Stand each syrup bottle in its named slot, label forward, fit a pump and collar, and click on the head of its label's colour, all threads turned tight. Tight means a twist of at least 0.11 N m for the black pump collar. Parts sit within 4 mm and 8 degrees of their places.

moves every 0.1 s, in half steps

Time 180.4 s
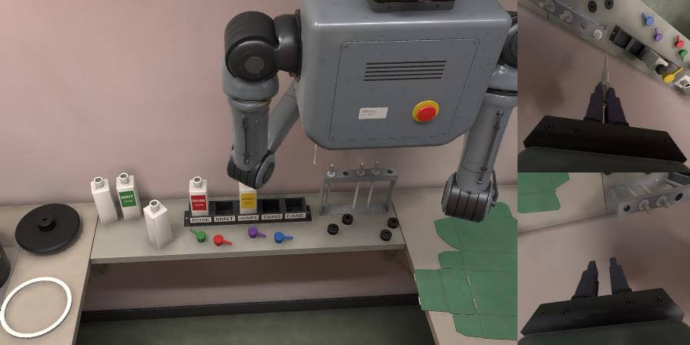C545 R626747549496589545400499493024e614710443 L541740551491597524408501462010e495714470

L395498493501468502500
L395498493501468502500
L397498492500468500500
L398498488500468500500e486498460
L397498486499468503500
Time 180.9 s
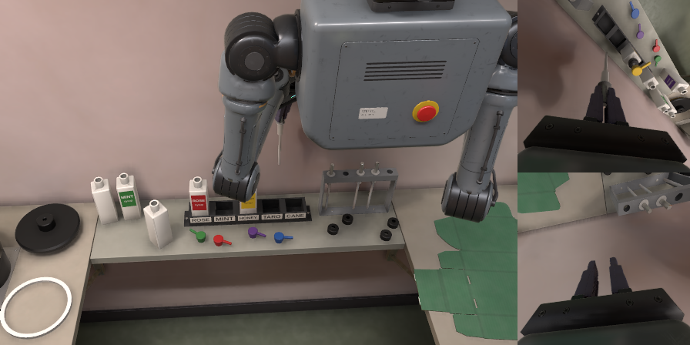C545 R626747549496589545400499493024e614710443 L512740548484597520423501436010e488714459

L397498486499468503500
L397500484500468500500
L398500481500468500500
L398500481501468502500
L398500481501468502500
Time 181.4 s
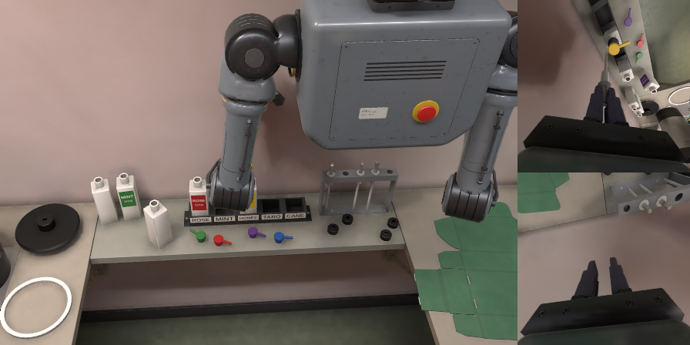C545 R626747549496589545400499493024e614710443 L484740544479597514447501415010e485713451

L399500479500468500500
L401502476500468500500e507500489
L399504472501468502500e505500494
L413506470499470503500e500498494
L432506471498476501500e497498490
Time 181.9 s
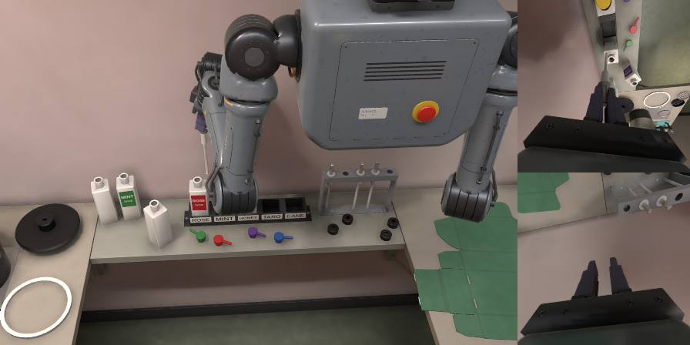C545 R626747549496589545400499493024e614710443 L457740537475597507474500403010e487713448

L460506479500486500500e497498490
L484504490500494500500
hold
hold
L500502500
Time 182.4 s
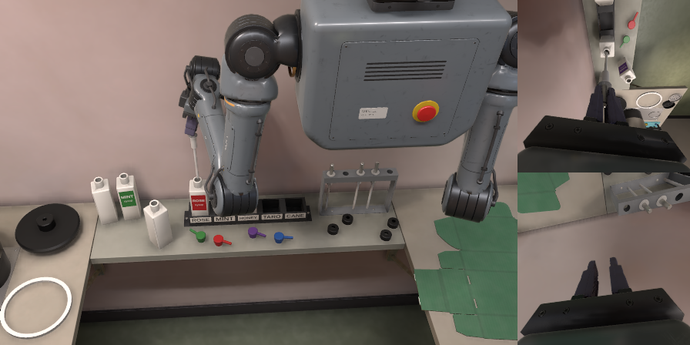C545 R626747549496589545400499493024e614710443 L452741534475597505481500402010e487712447

L502520499501500502500
L502542499
L502566499501500502500
L503584501
L500592500
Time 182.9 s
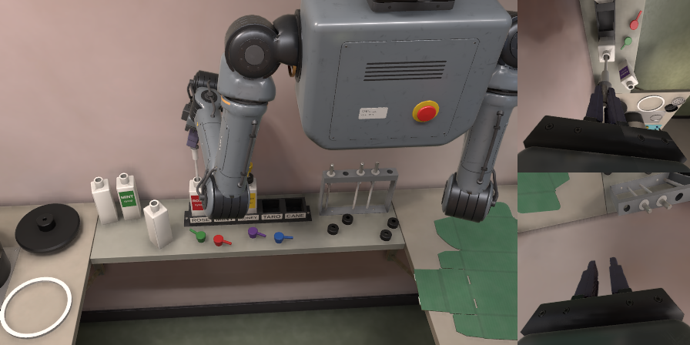C545 R626747549496589545400499493024e614710443 L452755534474596505481500402010e482711442

L500592500
L502594499
L500590500
L500576500
L501560502
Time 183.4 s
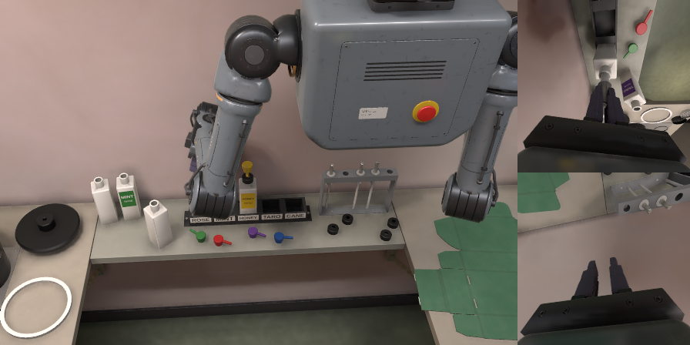C545 R626747549496589545400499493024e614710443 L452780534474596505481500402010e475709442

L500542500
L500524500500500500514
L502510499
hold
L502502499
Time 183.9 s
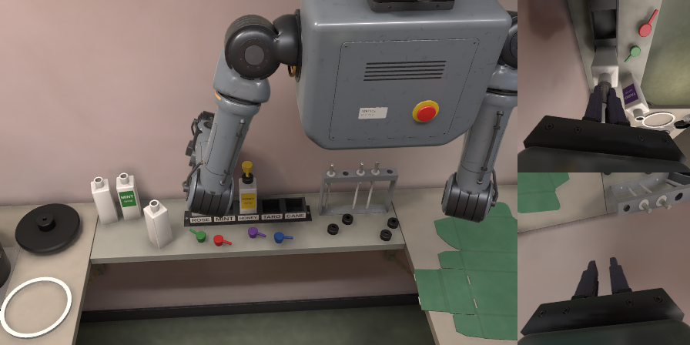C545 R626747549496589545400499493024e614710443 L452786534474596505481500402020e474709444

hold
hold
L502494499
L510466499
L510436497500502500500
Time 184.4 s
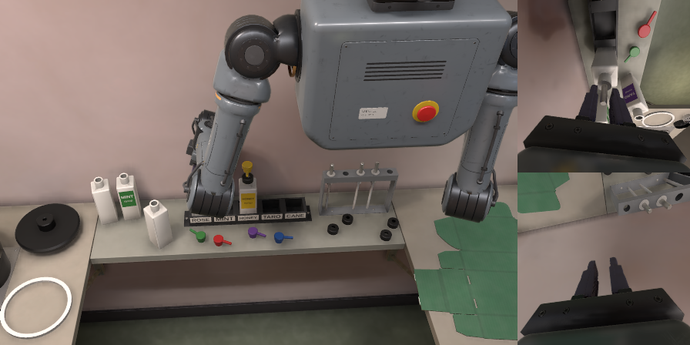C545 R626747549496589545400499493024e614710443 L453783534474596505481500402024e474709443

L480424496500504500500
L442430495500510500500
L420444498500522500500
L415462497500532500500
L423488494500532500500
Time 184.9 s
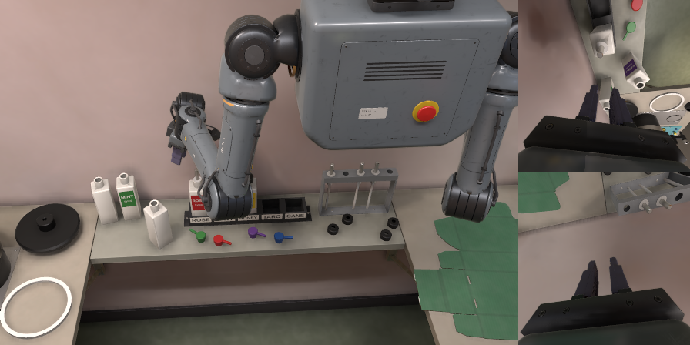C545 R626747549496589545400499493024e614710443 L438766533475596510465501406024e485712444

L438508496498526501500e501504525
L466508498499516503500e489500512
L487502500e494500502
L500502500500500500500e497500499
hold
